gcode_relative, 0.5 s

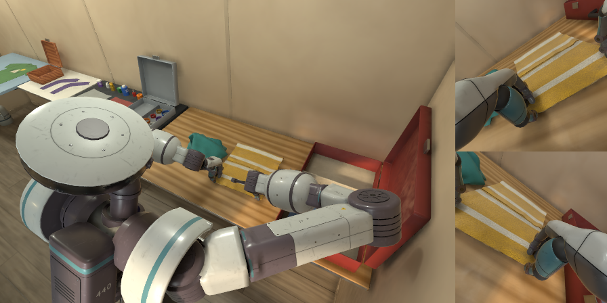R 642 -154 22, 0 0 -100, 100 2 0, 21, tips 22 38 153, 30 79 155, 6 79 154. L 635 95 22, 1 -1 -100, -100 -3 -1, 17, tips 22 -41 153, 29 -78 154, 6 -78 154. Base. Camera -73 -434 1006, 62 39 -67, 50 -87 -4

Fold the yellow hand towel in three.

T1 G91 G1 X-0.7 Y0.3 Z0.7 A0.0 B0.0 C0.0 S0.0
T1 M100 (thumb) 3.5 32.7 -13.0
T1 M100 (index) -0.6 -21.5 -8.5
T1 M100 (middle) 1.0 -9.9 -4.1
T2 G91 G1 X0.0 Y0.0 Z0.0 A0.0 B0.0 C0.0 S0.0
T2 M100 (thumb) 3.0 -24.9 -9.0
T2 M100 (index) 0.3 17.3 -5.1
T2 M100 (middle) -0.1 9.2 -3.4
